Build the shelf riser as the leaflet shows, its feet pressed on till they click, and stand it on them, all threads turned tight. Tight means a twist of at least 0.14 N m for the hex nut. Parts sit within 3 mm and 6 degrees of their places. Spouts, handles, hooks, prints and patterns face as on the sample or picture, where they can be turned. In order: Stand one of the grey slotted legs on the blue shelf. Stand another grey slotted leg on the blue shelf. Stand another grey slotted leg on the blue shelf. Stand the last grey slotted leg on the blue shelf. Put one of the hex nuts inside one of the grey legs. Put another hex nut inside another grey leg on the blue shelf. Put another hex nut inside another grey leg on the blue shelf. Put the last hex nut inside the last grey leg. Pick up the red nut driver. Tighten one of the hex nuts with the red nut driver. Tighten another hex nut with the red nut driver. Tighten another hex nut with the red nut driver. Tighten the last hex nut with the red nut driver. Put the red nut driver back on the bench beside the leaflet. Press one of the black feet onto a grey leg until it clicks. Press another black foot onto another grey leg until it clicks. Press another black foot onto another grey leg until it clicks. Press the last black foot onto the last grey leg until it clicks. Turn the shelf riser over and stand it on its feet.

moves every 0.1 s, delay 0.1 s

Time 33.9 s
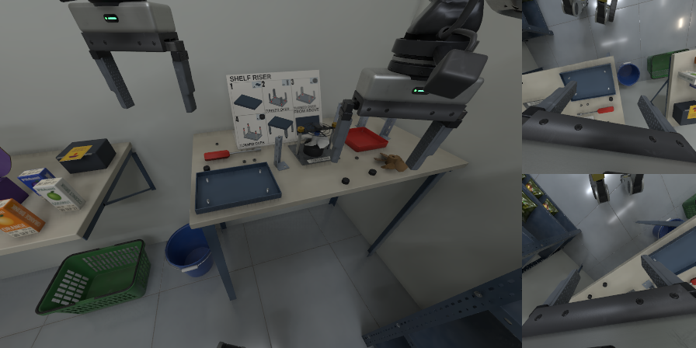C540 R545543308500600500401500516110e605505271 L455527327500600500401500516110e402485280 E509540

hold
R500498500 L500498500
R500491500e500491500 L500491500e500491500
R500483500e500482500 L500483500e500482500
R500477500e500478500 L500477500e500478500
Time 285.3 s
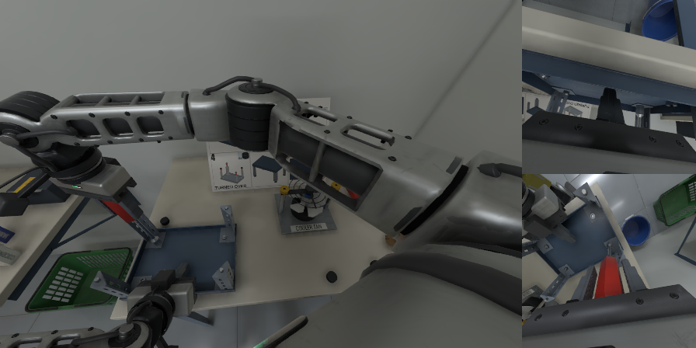C546 R426583302500600500400500492046e497531311 L450622286495570572400500493000e386559237 E474546

R500500500500448500500
R500500501500450500500
R500500501500458500500
R500501500500467500500
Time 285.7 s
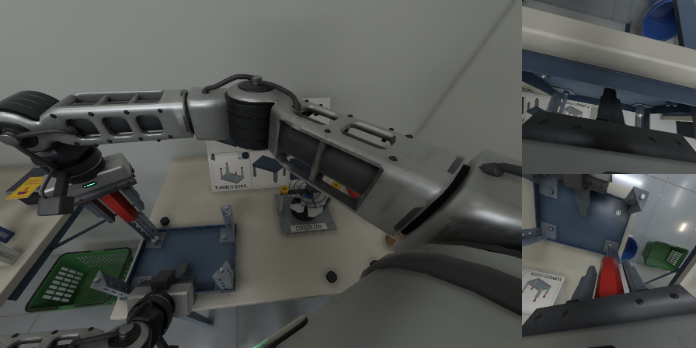C546 R426583302500600500431500427046e498530311 L450622286495570572400500493000e386559237 E474546

R500501500500481500500
hold
hold
hold
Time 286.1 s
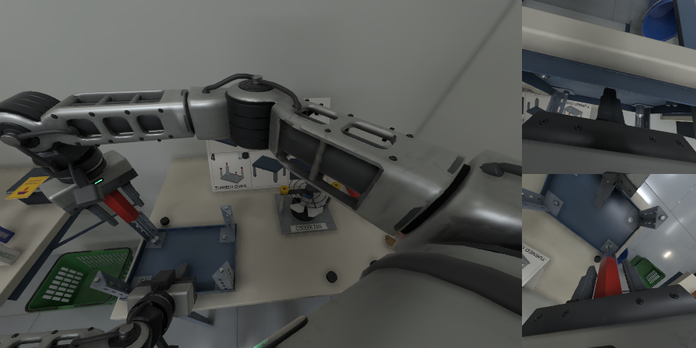C546 R426583302500600500445500417046e498530311 L450622286495570572400500493000e386559237 E474546

R499500500500500500460
R499500500500500500460
R500500500500500500460
R500500500500500500490
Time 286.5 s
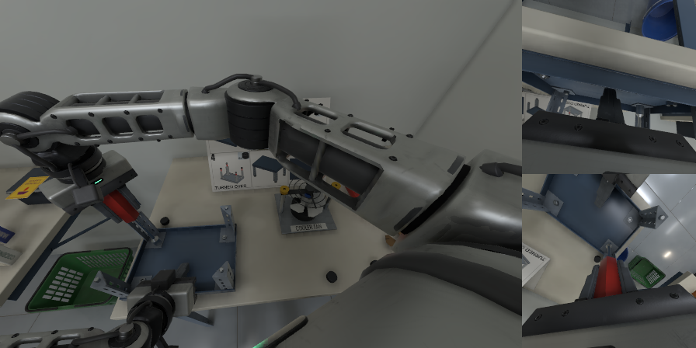C546 R426583302500600500445500417029e498530311 L450622286495570572400500493000e386559237 E474546

R500500500500509500490
R500500500500523500490
R500500500500536500500
R500500501500545500500
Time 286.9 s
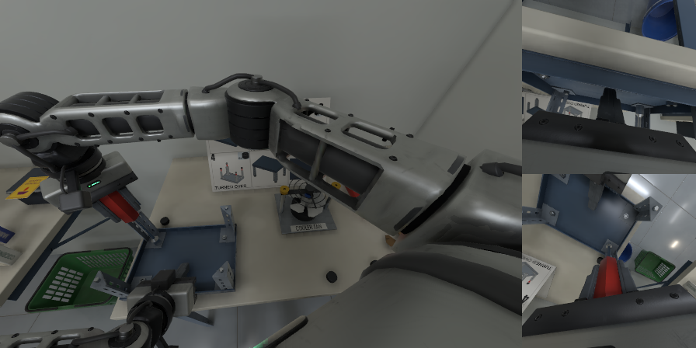C546 R426583302500600500416500446029e498530311 L450622286495570572400500493000e386559237 E474546

R500500501499550500500
R500500501500552500500
R500500500500552499500
R500500500500551499500
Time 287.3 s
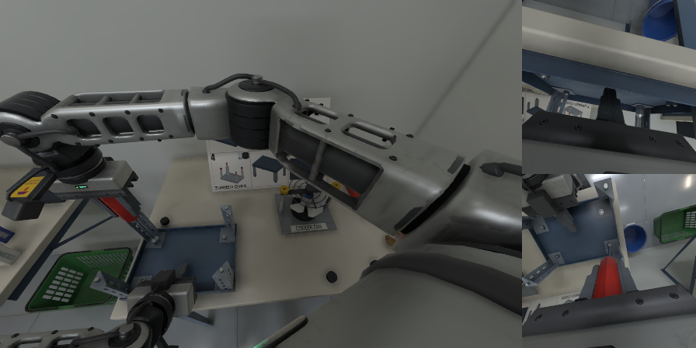C546 R426583302500600500402500521029e498530311 L450622286495570572400500493000e386559237 E474546

R500500500500551500500
R500500500500551500500e501503500
R500500500500551500500
R500500500500552499500
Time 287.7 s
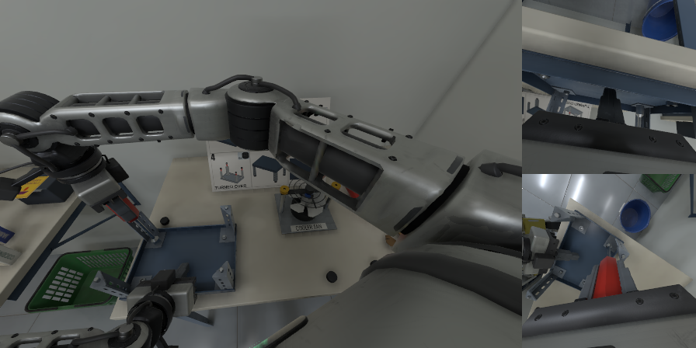C546 R426583302500600500446499584029e498531311 L451621286495570572400500493000e386559237 E474546

R500500500499552499500
R501500500499551500500
R501500500500551500500
R500500500500552499500
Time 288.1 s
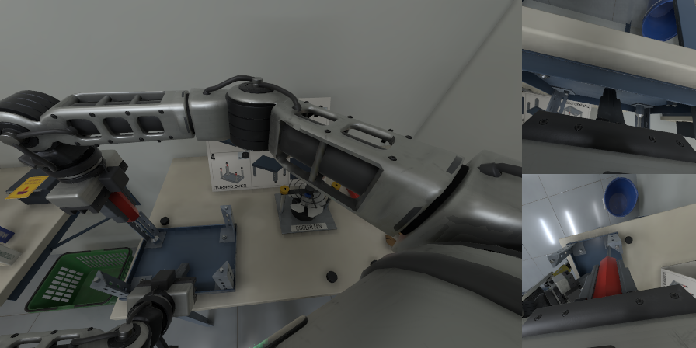C546 R426583302499600500511500599029e498531311 L450621286495570572400500493000e386559237 E474546

R500500500499552499500
R501500500499551500500
R501500500499551500500e499504500
R500500499499552499500
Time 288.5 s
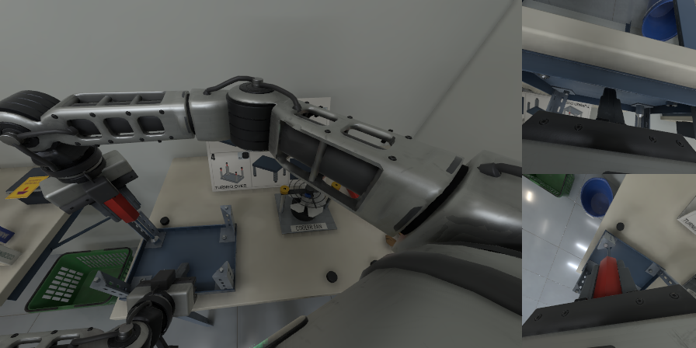C546 R426583302499600500584500554029e498532311 L450621286495570572400500493000e386559237 E474546

R500500499500552499500
R500500499499551500500
R500500500499551500500
R500500500499551500500
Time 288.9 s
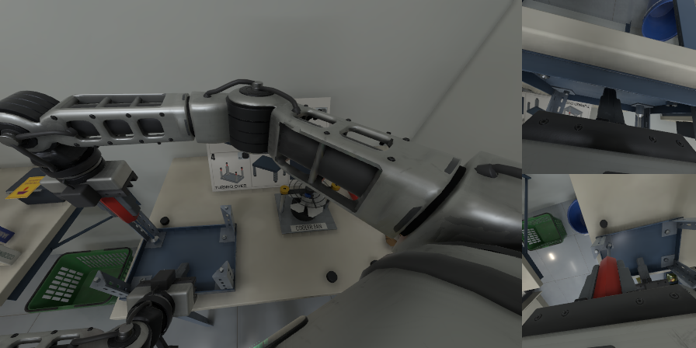C546 R426583302500600501599500488029e497532311 L450621286495570572400500493000e386559237 E474546

R500500500499552500500
R500500500499552500500
R500500500499547500500
R500500500499538500500e498505499
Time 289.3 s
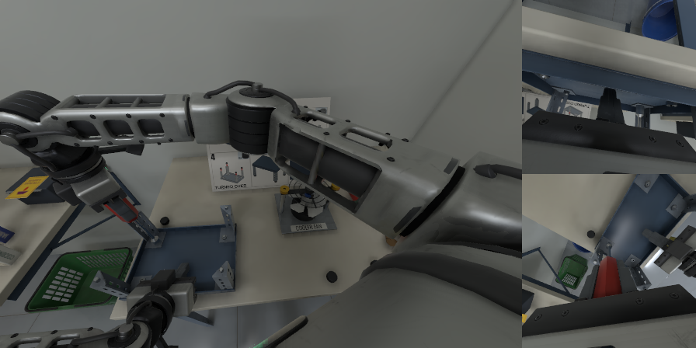C546 R426583302500600500563500423029e497533311 L450621286495570572400500493000e386559237 E474546

R500500500499525500500
R500500500500511500500
hold
hold
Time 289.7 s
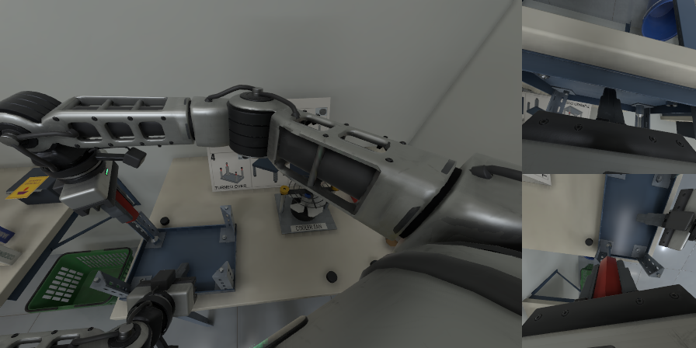C546 R426583302500600501544501410029e497534311 L450622286495570572400500493000e386559237 E474546

hold
hold
R499500500499500500517
hold
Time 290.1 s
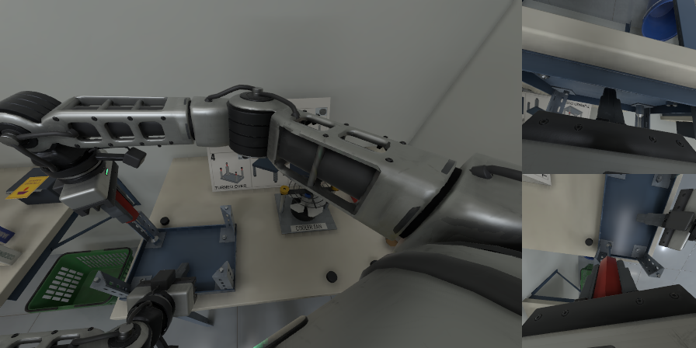C546 R426583302500600500544500410046e497534311 L450622286495570572400500493000e386559237 E474546

R500500500500500500500
hold
R500500501500498500500
R500500501500485500500
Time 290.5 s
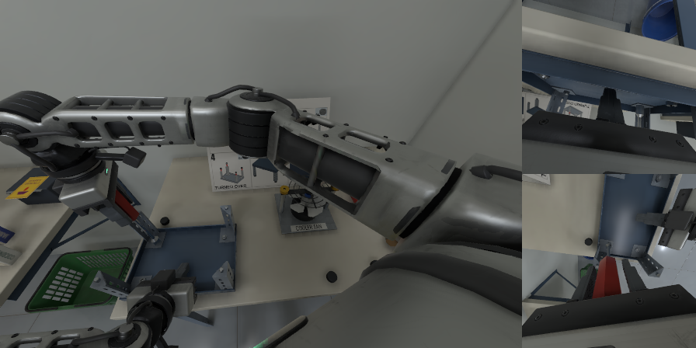C546 R426583302500600500548500412046e497534311 L450622286495570572400500493000e386559237 E474546

R500500500500470500500
R500500500500459500500
R500501500500452500500
R500501501500449500500
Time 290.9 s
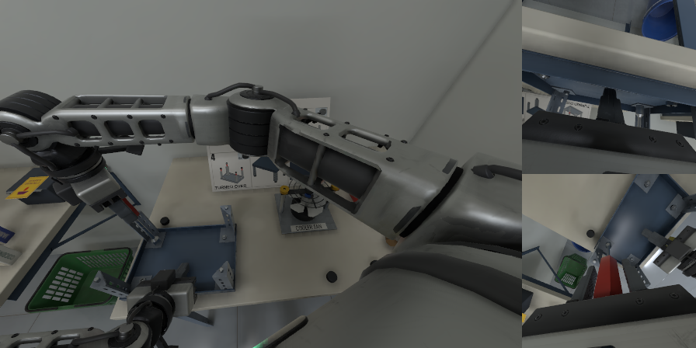C546 R426583302500600500591500460046e497533311 L450622286495570572400500493000e386559237 E474546

R499500501500448500500
R499500500500449500500
R500500499500449500500
R500500500500448500500
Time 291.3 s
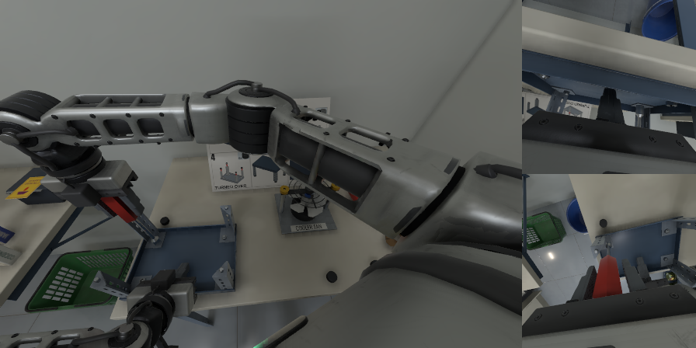C546 R426583302500600500593500536046e497532311 L450622286495570572400500493000e386559237 E474546

R500500501500448500500
R499500501500449500500
R499500500500449500500
R500501500500448500500
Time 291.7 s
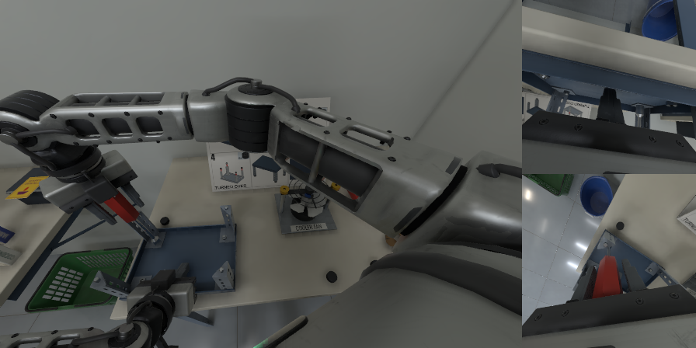C546 R426583302500600500540500592046e497531311 L450622286495570572400500493000e386559237 E474546

R500501500500448500500
R500500500500449500500
R500500500500449500500
R500500501500449500500
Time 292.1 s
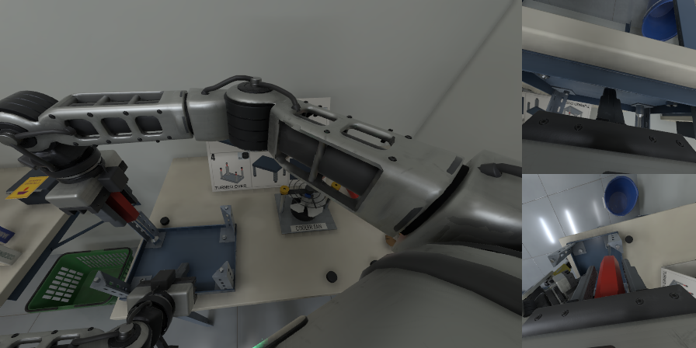C546 R426583302500600500463500593046e497531311 L450622286495570572400500493000e386559237 E474546

R500500501500449500500
R499500500500448500500
R499500500500448500500
R500500500500449500500
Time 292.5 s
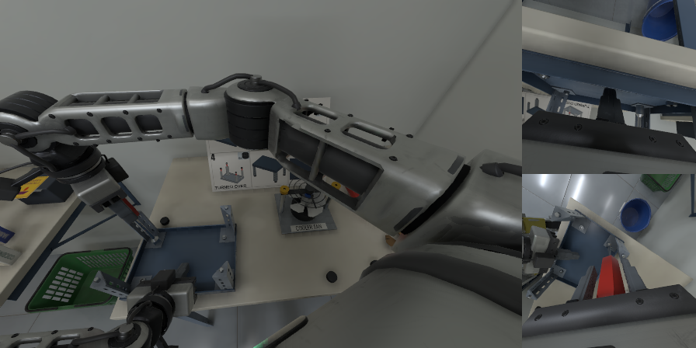C546 R426583302500600500408500539046e497530311 L450622286495570572400500493000e386559237 E474546

R500500501500449500500
R500501501500449500500
R500501500500449499500
R500500500500448499500
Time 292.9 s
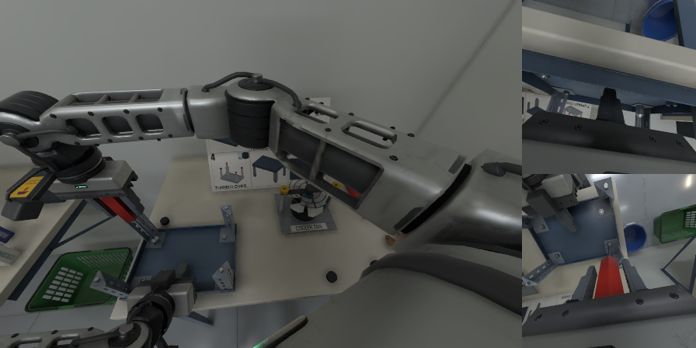C546 R426583302500600500407500463046e497530311 L450622286495570572400500493000e386559237 E474546

R499500500500450500500
R500500501500457500500
R500500500500467500500
R500501500500482500500
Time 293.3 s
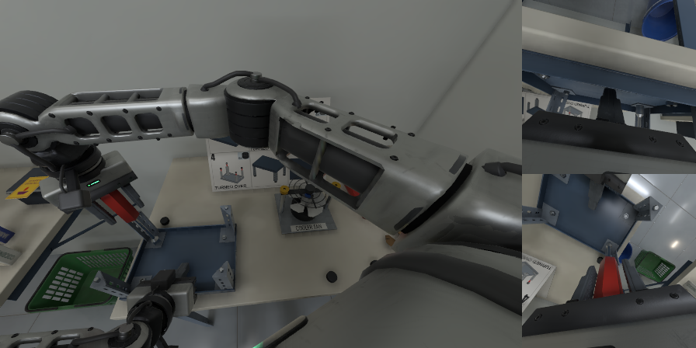C546 R426583302500600500443500418046e498529311 L450622286495570572400500493000e386559237 E474546

hold
hold
R500500500500500500460
R500500500500500500460
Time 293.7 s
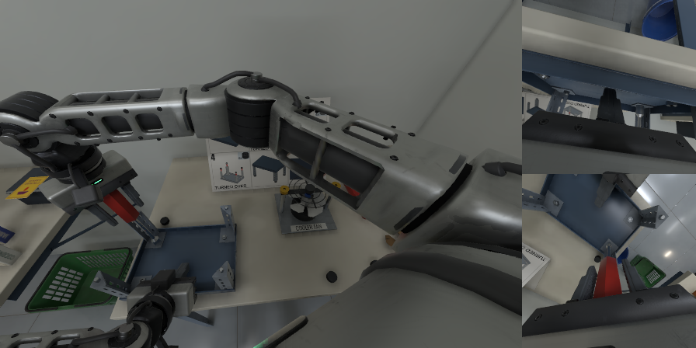C546 R426583302500600500444500417029e498530311 L450622286495570572400500493000e386559237 E474546

R499500501500500500471
hold
R500500500500503500500
R500500500500516500500e500503499
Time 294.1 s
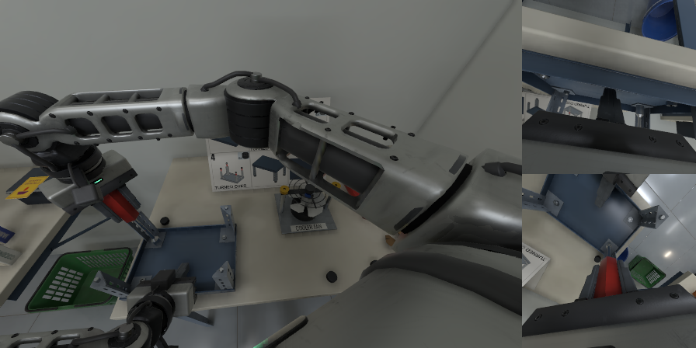C546 R426583302500600500440500420029e498530311 L450622286495570572400500493000e386559237 E474546

R500500500500531500500
R500500500500544500500
R500500501500551500500
R500500501499553500500
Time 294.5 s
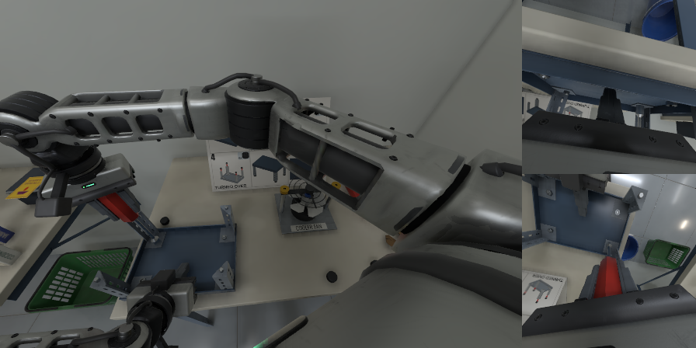C546 R426583302500600500406500466029e498530311 L450622286495570572400500493000e386559237 E474546

R500500501500554500500
R500500500500554500500
R500500500500554499500
R500500500500554499500
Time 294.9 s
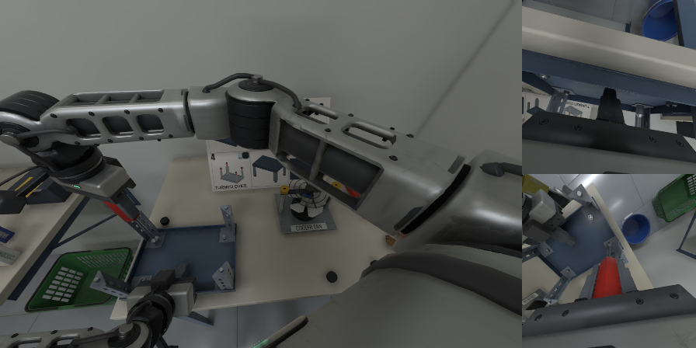C546 R426583302500600500416500555029e498530311 L450622286495570572400500493000e386559237 E474546

R500500500500554500500
R501500500500554500500e500505500
R500500500499554500500
R500500500499554499500
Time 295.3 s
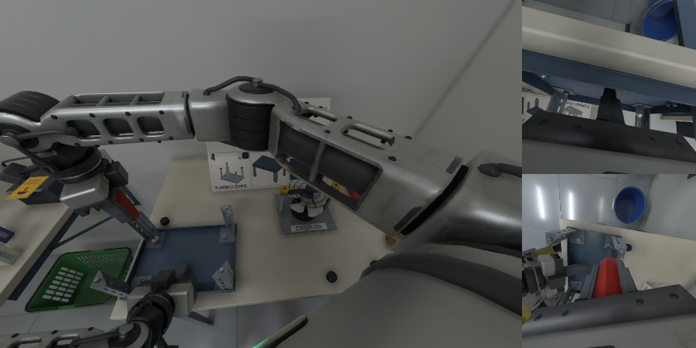C546 R426583302499600500484500599029e498532311 L450622286495570572400500493000e386559237 E474546

R500500500499554499500
R500500500500554500500
R501500500500554500500
R500500500499555500500
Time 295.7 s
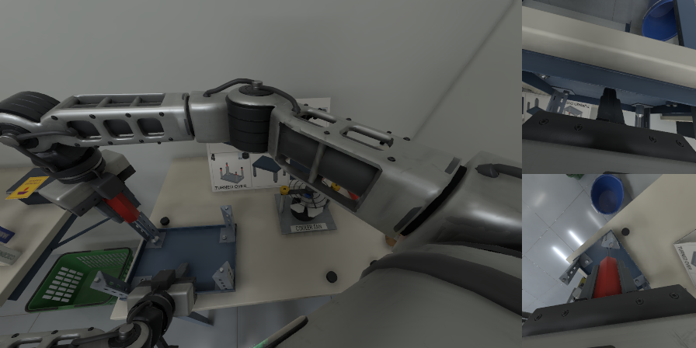C546 R426583302499600501553500585029e498532311 L450622286495570572400500493000e386559237 E474546

R500500500499555500500
R500500499499554499500
R500500499499554500500
R500500499499554500500
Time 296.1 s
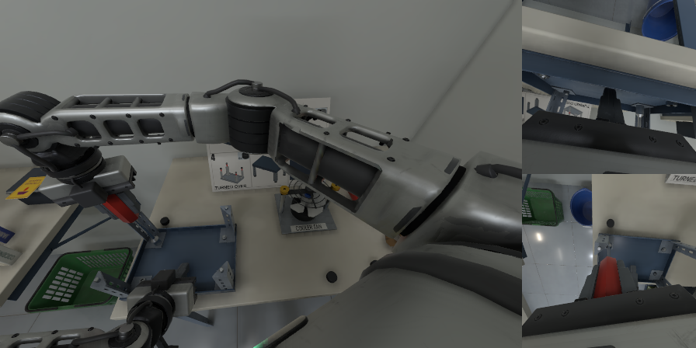C546 R426583302500600501600500507029e497533311 L450622286495570572400500493000e386559237 E474546

R500500500499554500500
R500500500499554500500
R500500500499552500500
R500500500499545500500
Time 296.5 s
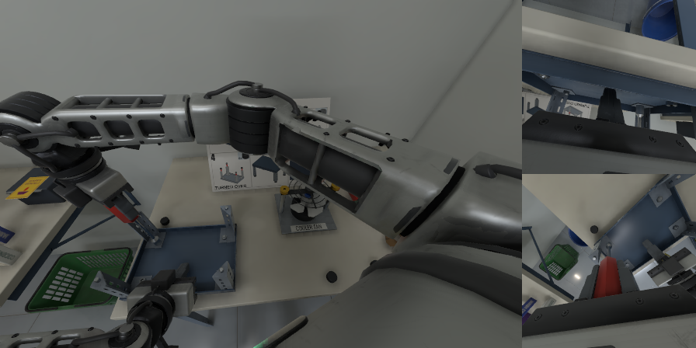C546 R426583302500600500575500434029e497533311 L450622286495570572400500493000e386559237 E474546

R500500500499535500500
R499500500500519500500
R499500499500506500500
R500500500
